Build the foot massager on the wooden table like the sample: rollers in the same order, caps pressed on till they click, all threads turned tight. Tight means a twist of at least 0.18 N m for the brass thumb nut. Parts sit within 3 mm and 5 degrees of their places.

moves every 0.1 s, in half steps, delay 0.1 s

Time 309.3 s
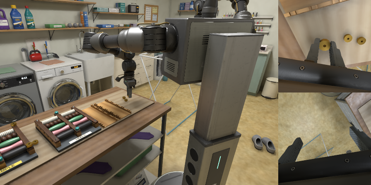C523 R594535542500600500407500464110e655460557 L480622514500600501449499586024e431527483

L436492397500402500500
L436494399498402500500
L438494399498402500500
L438494400500404500500
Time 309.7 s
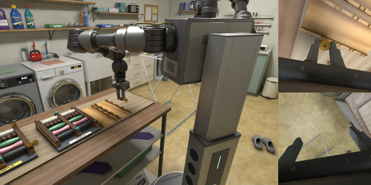C523 R593535542500600500407500464110e655460557 L467620493500600500406500535024e421526458

L436494399500404500500
L434494397500402498500
L436494399500404498500
L438494400500404500500
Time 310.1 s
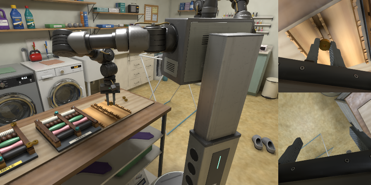C523 R593535542500600500407500464110e655460557 L454619473501600501405501468024e420524426

L441492402498406500500
L442492408498412500500
L452494424498428500500
L466496446500450500500
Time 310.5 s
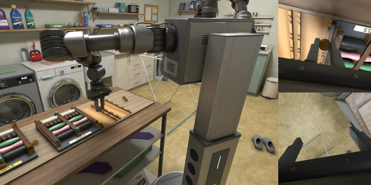C523 R593535542500600500407500464110e655460557 L443618454501600500442501418024e427522400

L482498471500472500500
hold
hold
hold
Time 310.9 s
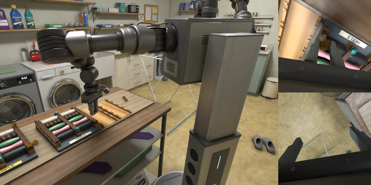C523 R593535542500600500407500464110e655460557 L439617449501600501458501409024e429521395

hold
L502514500
L502526500
L502538500
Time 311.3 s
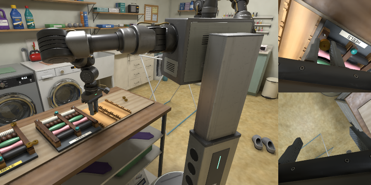C523 R593535542500600500407500464110e655460557 L439619449501600500457501410024e429522396

L500538502
L500530500
L500516500
L500510500
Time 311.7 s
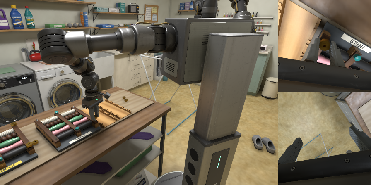C523 R593535542500600500407500464110e655460557 L439625449501600500457501410024e428522399

L502510500
hold
hold
L500500500500500500500
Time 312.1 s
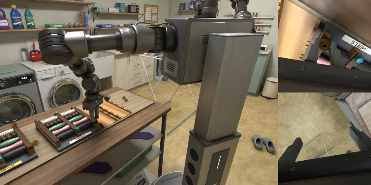C523 R593535542500600500407500464110e655460557 L439627449500600500457500410024e427522400

hold
hold
L502502502
L500506502500508500500
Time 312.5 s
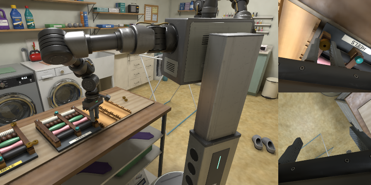C523 R593535542500600500407500464110e655460557 L439628449500600500457500410024e427523400

L502504500500548500500
L502502502500592500500e504506497
L502502502500618500500
L502502500500624500500
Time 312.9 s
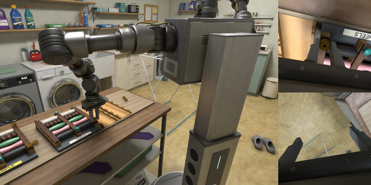C523 R593535542500600500407500464110e655460557 L439628449500600500419500442024e427523400

L502502500500626500500
L502502500500626500500
L502502500500628500500
L502502500500626500500
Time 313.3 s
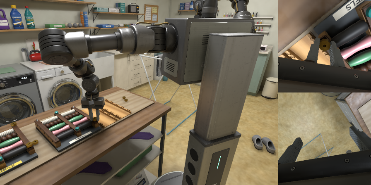C523 R593535542500600500407500464110e655460557 L439628449500600500401500513024e427523400

L502502500500628500500
L502502500500626500500
L500502502500626500500e502504498
L500502502502626500500
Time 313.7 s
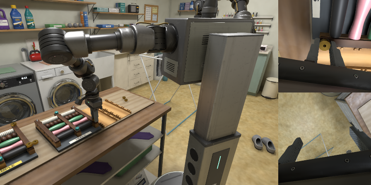C523 R593535542500600500407500464110e655460557 L439628449500600500455500589024e427523401

L500502502502624500500
L500502502502628500500
L500502502500626500500
L500500502500626500500
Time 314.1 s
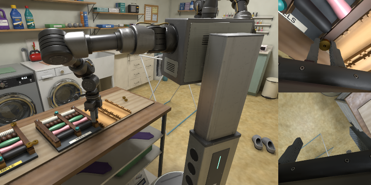C523 R593535542500600500407500464110e655460557 L439628449500600500538500593024e427523401

L500500502502626500500
L500500502502626500500
L500500502502624500500e503502495
L500500502502626500500
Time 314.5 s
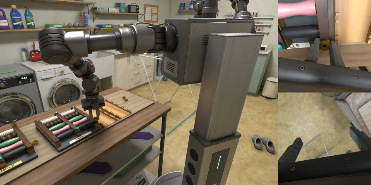C523 R593535542500600500407500464110e655460557 L439628449500600500595500532024e427522401

L502500502502626500500
L502500502500624500500
L502500502500626500500
L502500502500626500500
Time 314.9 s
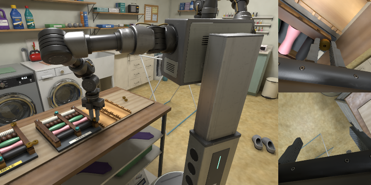C523 R593535542500600500407500464110e655461557 L439628449500600500586500449023e427522401

L502500502502626500500
Re500498500 L502500502502618500500e503504495
L502500502500582500500
L502500502500542500510
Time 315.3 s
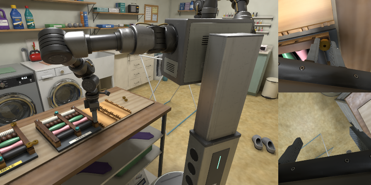C523 R593535542500600500407500464110e655460557 L439628449500600500527500404023e427523400

L502500502500516500508
hold
hold
hold
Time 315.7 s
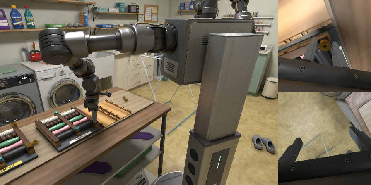C523 R593535542500600500407500464110e655460557 L440628449500600500519500402031e427523401

hold
hold
hold
hold
L500500500500450500500
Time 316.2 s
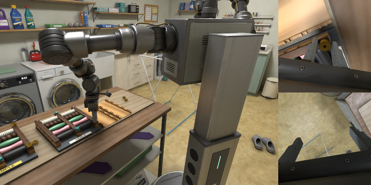C523 R593535542500600500407500464110e655460557 L440628449500600500520500402031e427523401

L500500500500400500500
L500500500500370500500
L500500500500368500500
L500500500500370500500
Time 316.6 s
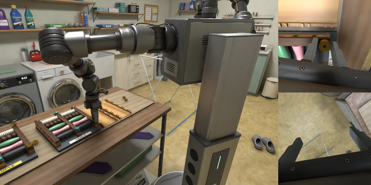C523 R593535542500600500407500464110e655460557 L440628449500600500576500435031e426522401

L500500500500372500500e505504495
L500500500500370500500
L500498500500368500500
L502500498500370500500
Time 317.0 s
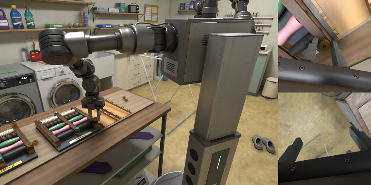C523 R593535542500600500407500464110e655460557 L439628449500600500598500518031e427523401

L500500500500370500500
L500500500500370500500
L500500500500368500500
L502500500500370500500
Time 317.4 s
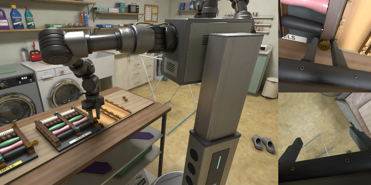C523 R593535542500600500407500464110e655460557 L439628449500600500547500588031e427522401

L500500500500370500500e503504495
L500500500500370500500
L500498502500370500500
L502500500500370498500
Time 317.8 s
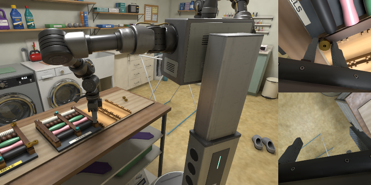C523 R593535542500600500407500464110e655460557 L439628449500600500461500592031e427523400

L500500500500370500500
L500500500500370500500
L500498500500370500500
L500500500500368498500e504504497
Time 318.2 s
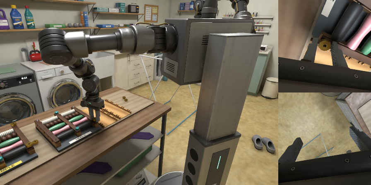C523 R593535542500600500407500464110e655460557 L440628449500600500404500527031e427522401

L500500500500370498500
L500500500500370500500
L502500500500376500500
L500500500500406500500
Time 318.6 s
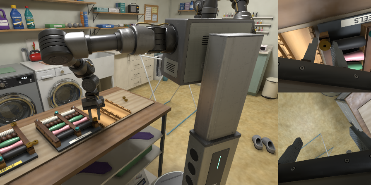C523 R593535542500600500407500464110e655460557 L439628449500600500419500441031e427523400

L500500500500444500481
L500500500500474500500
hold
hold
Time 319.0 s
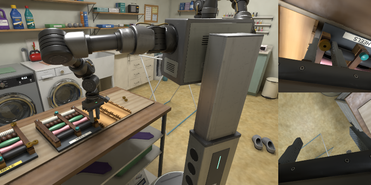C523 R593535542500600500407500464110e655460557 L439628449500600500445500416024e427523400

L500498502500510500500
L500498502500550500500
L500498502500596500500
L500498502500624500500e504502497
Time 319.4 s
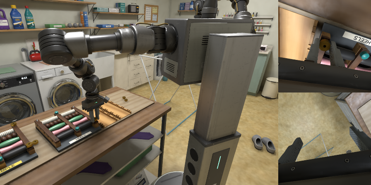C523 R593535542500600500407500464110e655460557 L439628449500600500429500429023e427523401

L502498502500632500500
L502498502500630500500
L502498502500632500500
L502498502500630500500
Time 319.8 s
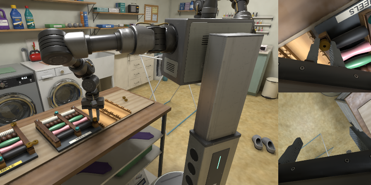C523 R593535542500600500407500464110e655460557 L439628449500600500401500511023e427523401

L502498502500630500500
L502498502500628500500e504502497
L502498502500630500500
L502498502500632500500
